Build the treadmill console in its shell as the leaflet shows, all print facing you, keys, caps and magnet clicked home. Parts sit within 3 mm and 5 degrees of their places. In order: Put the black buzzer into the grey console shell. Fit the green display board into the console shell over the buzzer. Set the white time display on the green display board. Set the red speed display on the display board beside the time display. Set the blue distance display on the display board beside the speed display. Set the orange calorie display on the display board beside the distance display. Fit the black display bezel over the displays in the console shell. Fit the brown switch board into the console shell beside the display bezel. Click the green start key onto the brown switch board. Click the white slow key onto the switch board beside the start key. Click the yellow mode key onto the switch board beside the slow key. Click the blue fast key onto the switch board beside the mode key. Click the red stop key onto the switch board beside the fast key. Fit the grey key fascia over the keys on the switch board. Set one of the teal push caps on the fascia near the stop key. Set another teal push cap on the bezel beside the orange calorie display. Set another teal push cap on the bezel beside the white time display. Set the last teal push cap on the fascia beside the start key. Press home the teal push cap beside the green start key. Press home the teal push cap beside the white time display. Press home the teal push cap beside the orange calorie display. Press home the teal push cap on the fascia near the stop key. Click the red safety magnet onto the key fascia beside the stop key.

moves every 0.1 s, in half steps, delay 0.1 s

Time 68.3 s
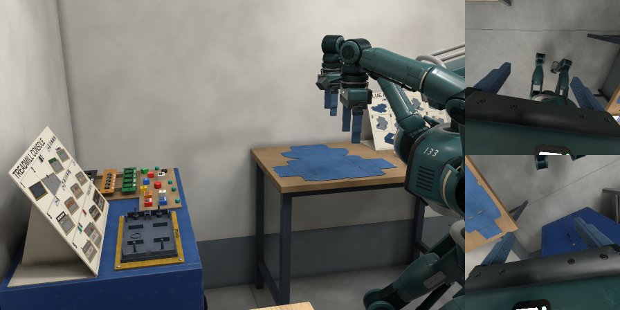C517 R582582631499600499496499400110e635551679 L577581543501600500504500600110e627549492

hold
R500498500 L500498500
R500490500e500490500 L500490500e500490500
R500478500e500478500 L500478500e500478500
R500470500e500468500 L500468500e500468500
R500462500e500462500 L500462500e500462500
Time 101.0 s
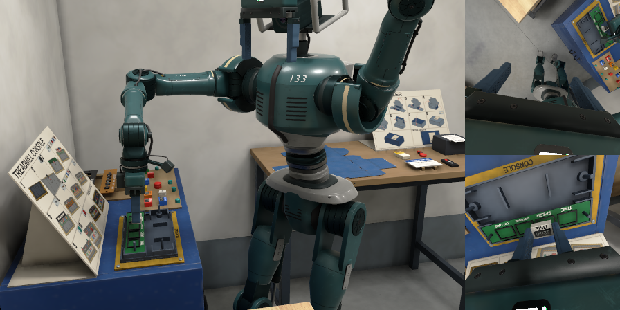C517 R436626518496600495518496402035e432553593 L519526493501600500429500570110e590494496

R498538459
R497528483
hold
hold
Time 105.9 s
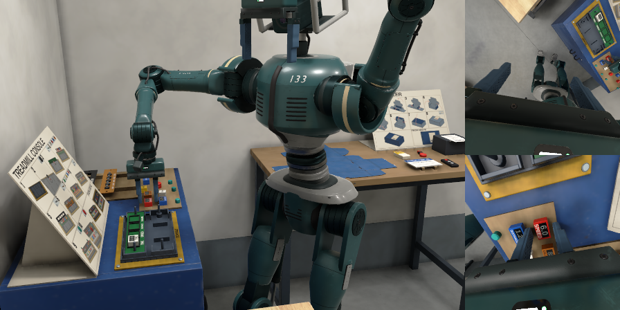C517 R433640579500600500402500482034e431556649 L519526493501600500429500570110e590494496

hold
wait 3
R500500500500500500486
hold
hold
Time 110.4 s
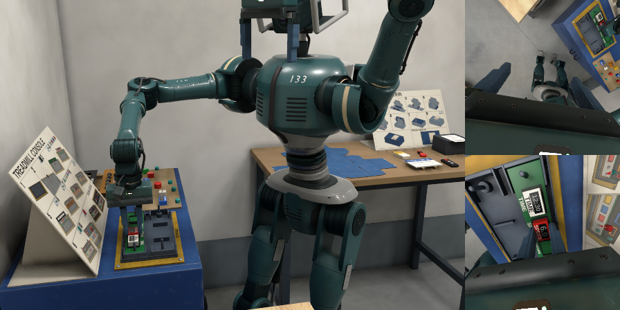C517 R434635519501600500402501482029e433558591 L519526493501600500429500570110e590494496

hold
R500496500
R499474503
R503454512
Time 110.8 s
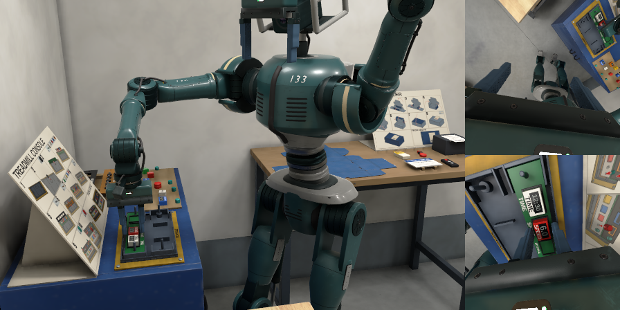C517 R434634519501600500402501482033e433558591 L519526493501600500429500570110e590494496

R507460545
R512476580500498500500
R514490599
R518500604
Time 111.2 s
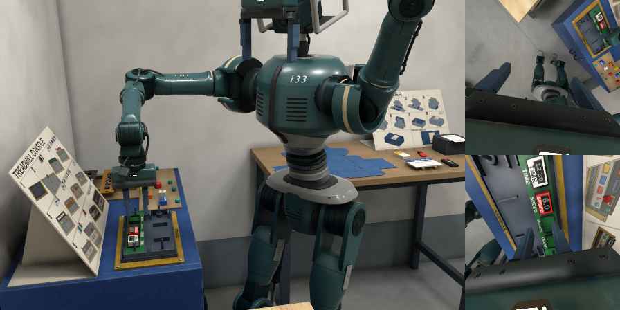C517 R436627531500600499402500481033e429553601 L519526493501600500429500570110e590494496

R519502603e491488595
R519502606500498500500
R516502605
R516504605
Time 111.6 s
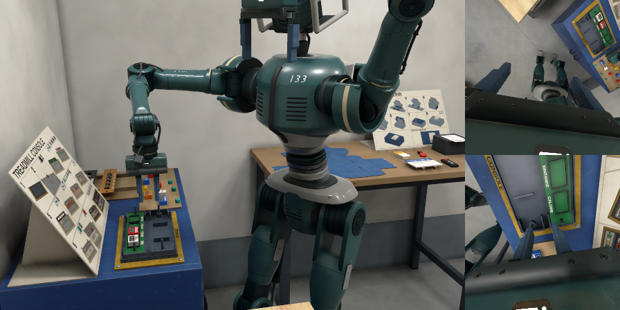C517 R440627555500600499402500480033e427551624 L519526493501600500429500570110e590494496

R518502604
R517504600
R513514579503498501500
R508524551
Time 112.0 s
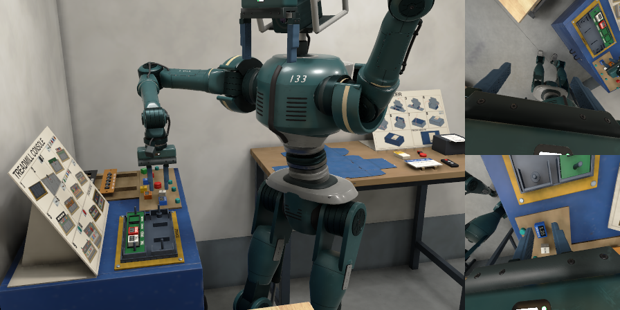C517 R443628577500600499402500480033e431553647 L519526493501600500429500570110e590494496

R505518523502500499500
R501506506
hold
hold
R497520499
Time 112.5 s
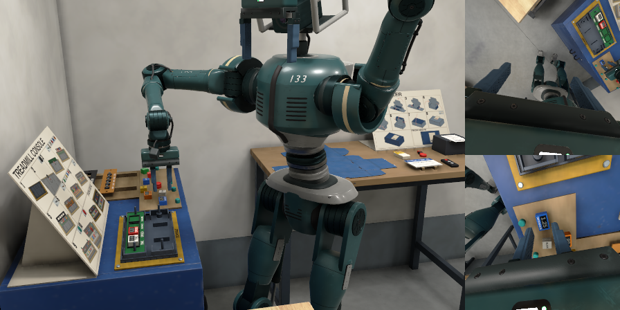C517 R444631582501600500402500479033e433555653 L519526493501600500429500570110e590494496

R497540499
R500544500
R500536500
R500520500e495500491
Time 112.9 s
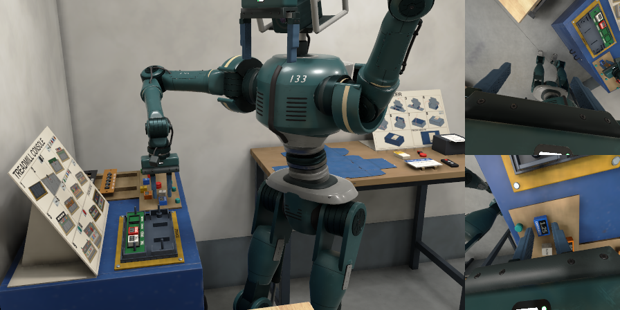C517 R444638582501600500402501479033e432557651 L519526493501600500429500570110e590494496

hold
hold
R500500500
R500500500500500500486
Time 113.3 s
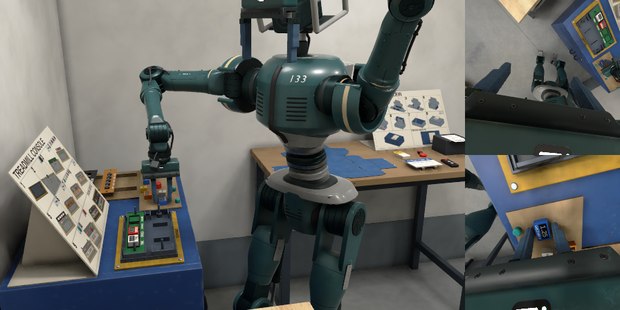C517 R444640582500600500402500479033e432557650 L519526493501600500429500570110e590494496

hold
hold
hold
R500496500
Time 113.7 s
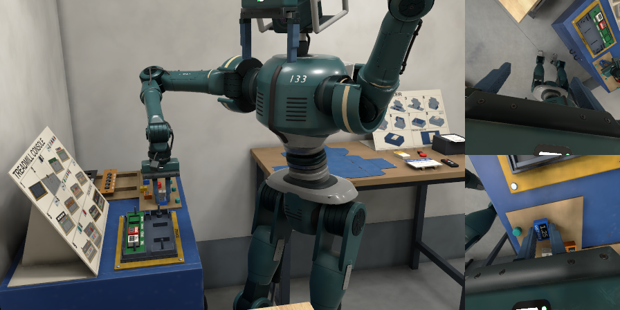C517 R444640582500600500402500480024e432557650 L519526493501600500429500570110e590494496

R500476500
R498454497
R495438480
R490438461498500501500
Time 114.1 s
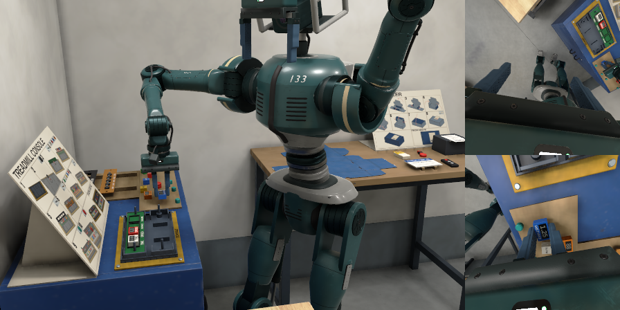C517 R444633581500600500402500480023e432556652 L519526493501600500429500570110e590494496

R484462432
R477488410498502504500e473480411
R477500402496502505500
R477500402495502503500
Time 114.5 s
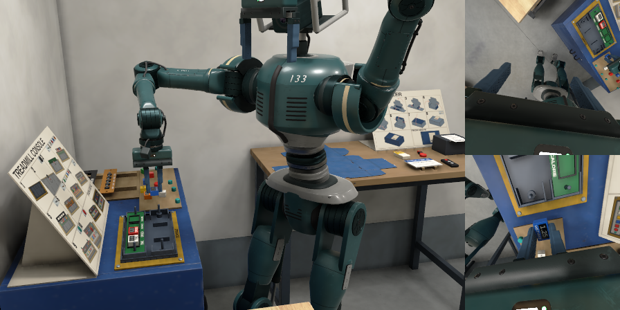C517 R440626565498600498402498480023e429551640 L519526493501600500429500570110e590494496

R476500400495502503500
R477502402
R477504402496500505500
R478508408496500505500e507502420
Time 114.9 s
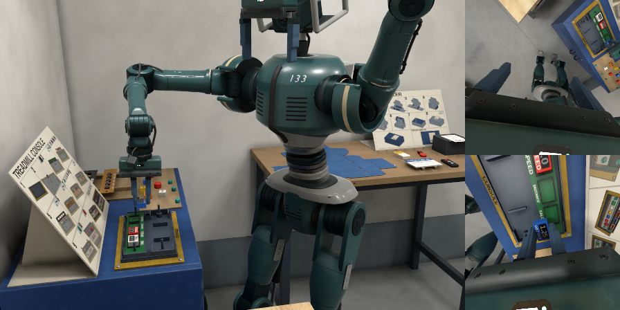C517 R435627543497600496402496481023e427551619 L519526493501600500429500570110e590494496

R484522437
R491536466
R497528488498500501500
R499510498
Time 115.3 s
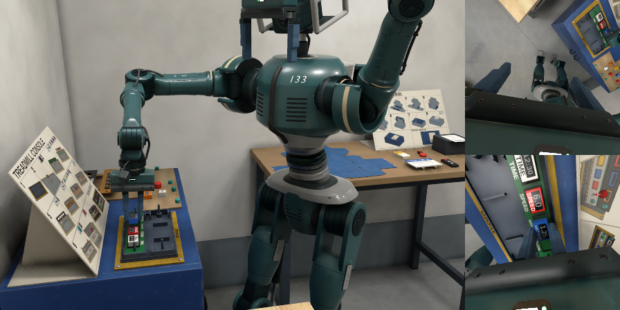C517 R432632530495600495402494481023e428554605 L519526493501600500429500570110e590494496

hold
hold
R501508502
R501512502
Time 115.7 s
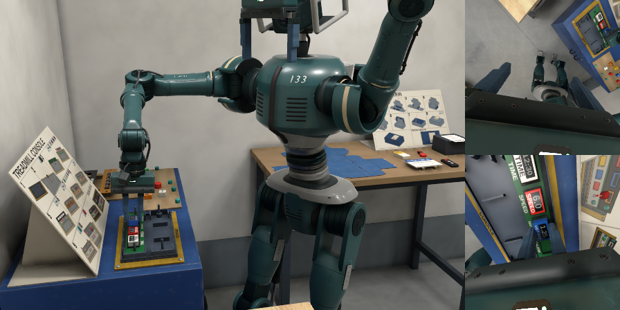C517 R432632530494600494402493482023e428554605 L519526493501600500429500570110e590494496

R502510503
R502504503
R500502504
R499504503501500497500
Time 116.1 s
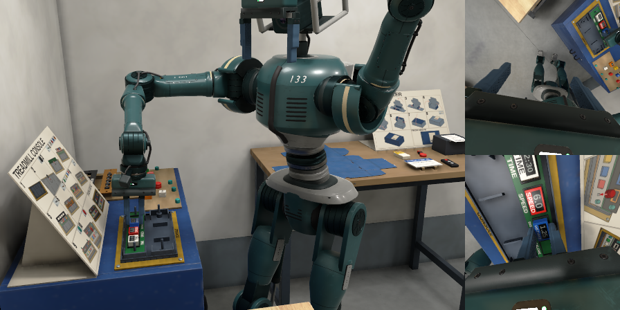C517 R432634531494600494402493482023e428555605 L519526493501600500429500570110e590494496

R499506498506500491500
R496506498511500488500
R499504498509500492500
hold
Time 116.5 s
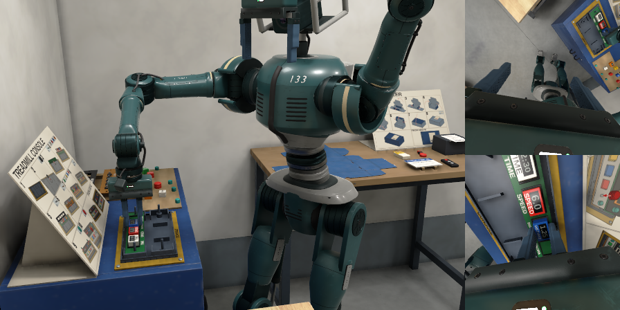C517 R432635531501600499402500481023e429557603 L519526493501600500429500570110e590494496

hold
hold
R500500500500500500510
hold
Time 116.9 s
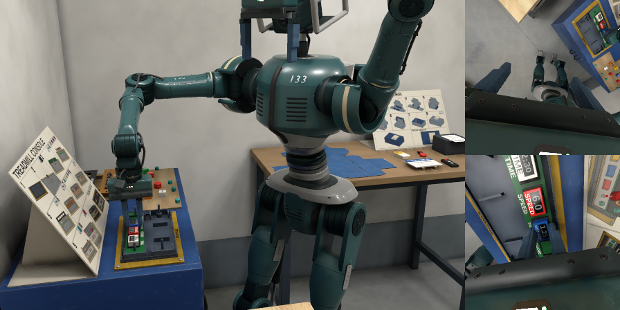C517 R432635531501600500402501481024e429557602 L519526493501600500429500570110e590494496

hold
hold
R498496501
R499474503
R499454510
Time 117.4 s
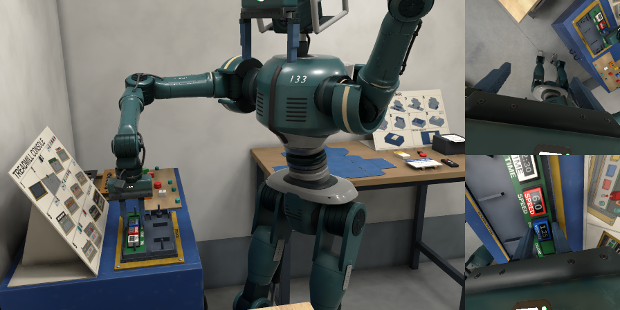C517 R432635531501600500402501481033e429557602 L519526493501600500429500570110e590494496

R500460545
R498476581
R497490601
R497498605500500500500
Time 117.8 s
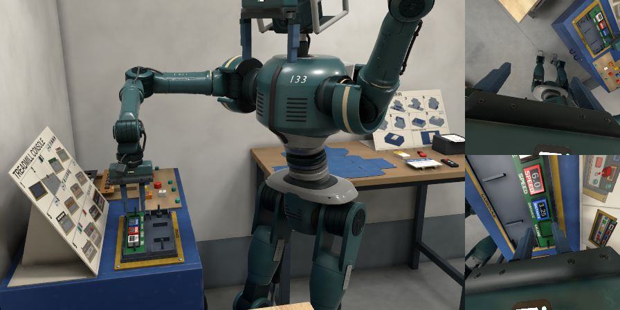C517 R432627540501600499402501481033e427552613 L519526493501600500429500570110e590494496

R499502604e507496602
R497502605e515498604
R498502607e523506606
R499504609e532512609
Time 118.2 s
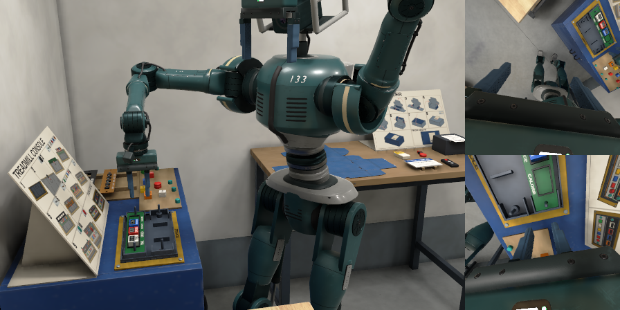C517 R431627564501600499402500481033e428552637 L519526493501600500429500570110e590494496

R499502604e541514604
R498504603
R497516579
R499524552
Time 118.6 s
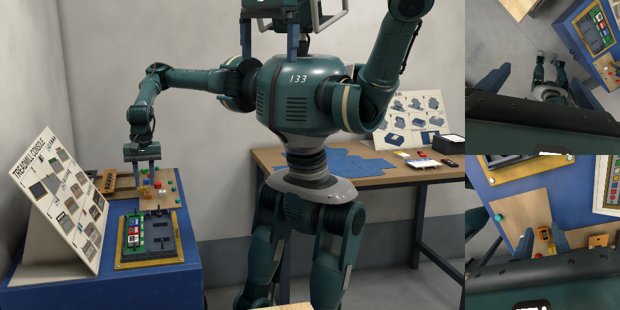C517 R430628587501600499402500481033e437555661 L519526493501600500429500570110e590494496

R500516523
R500506507
R500502500
hold
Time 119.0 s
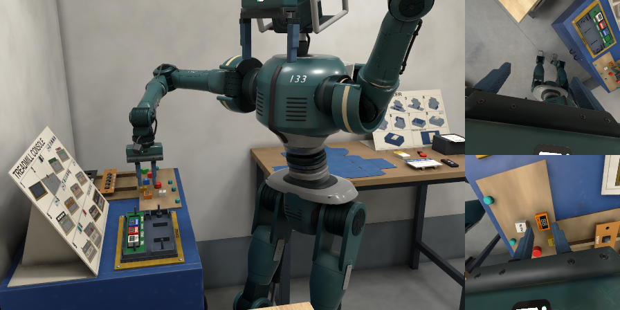C517 R430631594501600499402501481033e441557667 L519526493501600500429500570110e590494496

R499502498
R499518498
R499536498
R499540498
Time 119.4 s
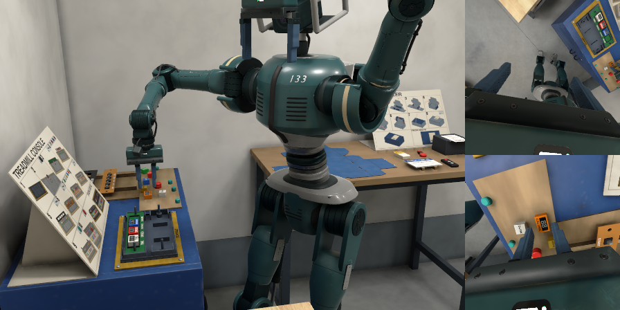C517 R430634594501600499402501481033e440557666 L519526493501600500429500570110e590494496

R500536500
R502520499
hold
R500500500
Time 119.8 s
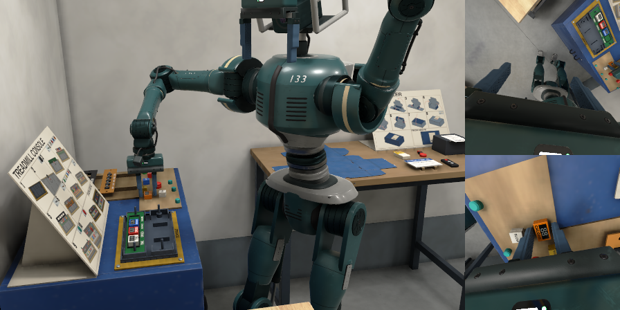C517 R430640594501600499402501482033e439558663 L519526493501600500429500570110e590494496

hold
R500500500500500500486
hold
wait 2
R500496500
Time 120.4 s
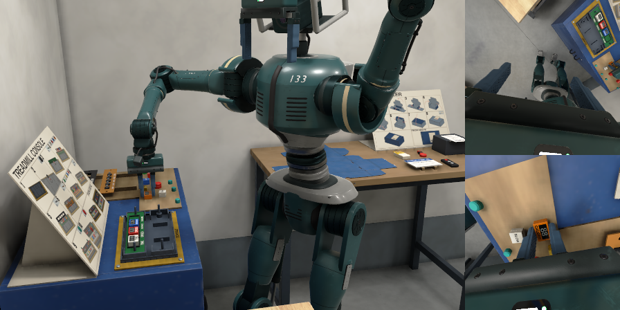C517 R430640594501600499402501482024e439558663 L519526493501600500429500570110e590494496

R500476500
R499454498
R498440482
R499438461499500503500
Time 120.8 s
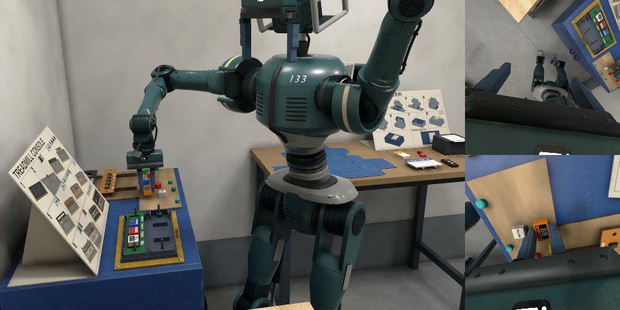C517 R430635593501600499402501481023e440557665 L519526493501600500429500570110e590494496

R499460430498500504500e468480445
R498488409e456478417
R497500401497500502500e457482404
R499500400495500503500e466486403
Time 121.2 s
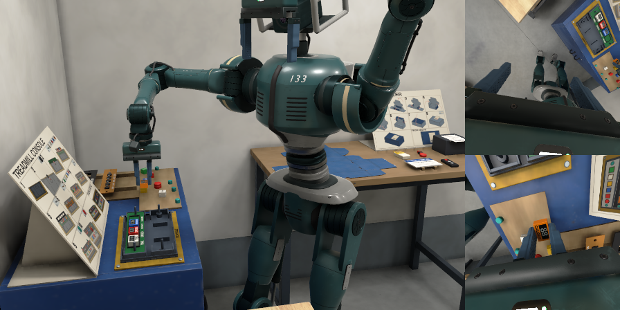C517 R430626580499600498402499481023e433553654 L519526493501600500429500570110e590494496

R500500397495500503500
R499502400495500503500
R499502400496500505500
R499508407496500505500
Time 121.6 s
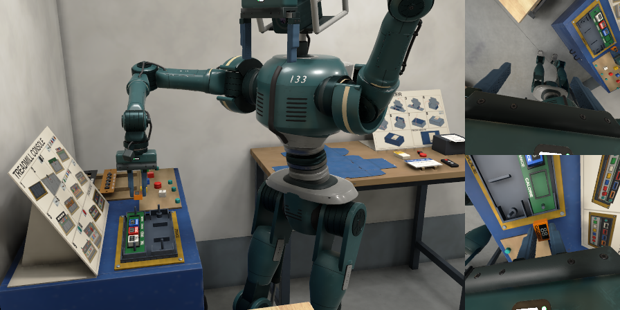C517 R430626557497600495402496482023e427551632 L519526493501600500429500570110e590494496

R499524434
R499536468
R498528489
hold
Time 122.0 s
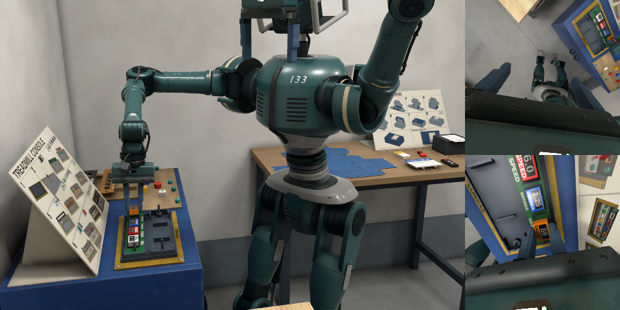C517 R430631542495600494402494482023e427553617 L519526493501600500429500570110e590494496

hold
hold
hold
R500506500
R500512500
